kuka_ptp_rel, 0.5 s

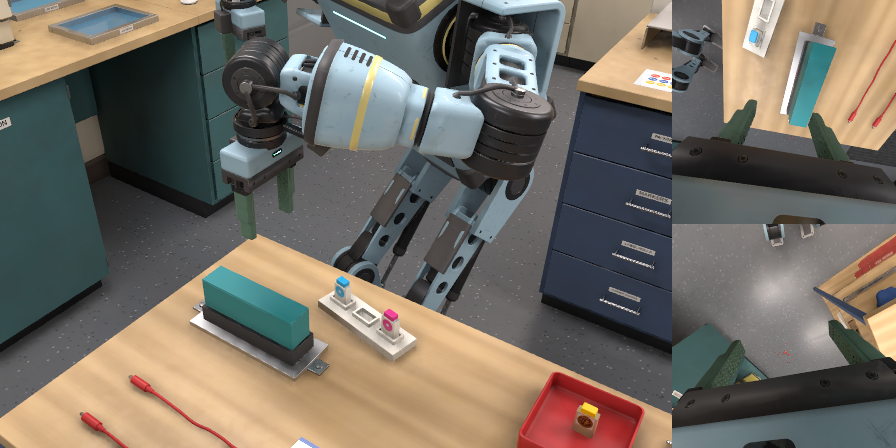R joints 131 37 -80 130 -71 97 -85, 343 -125 211, 0 0 -100, 0 100 0, 110. L joints 123 53 -82 96 95 -102 -24, 525 313 184, 0 0 -100, 93 37 0, 69. Torso joints 394. Camera 875 1045 724, -44 -70 -57, -85 53 0

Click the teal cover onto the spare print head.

END
